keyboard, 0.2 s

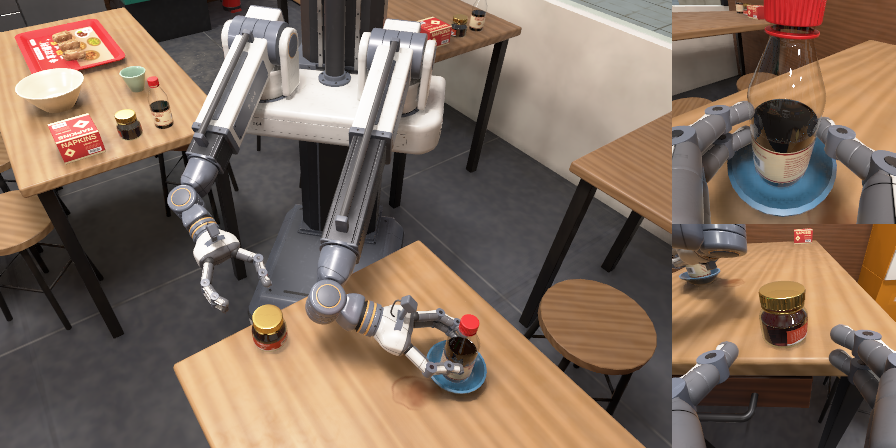R -177 780 623, 58 26 -78, -80 0 -60, 77, tips 0 -48 146, 12 46 146, -12 47 146. L 214 764 481, 94 26 -23, -24 -1 -97, 49, tips 0 33 145, 12 -33 147, -12 -32 146. Camera 833, 0 69 72, 100 -1 0

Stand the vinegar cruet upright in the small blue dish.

L> a1 thumb 0 12 2 index 0 -10 2 middle 0 -10 2
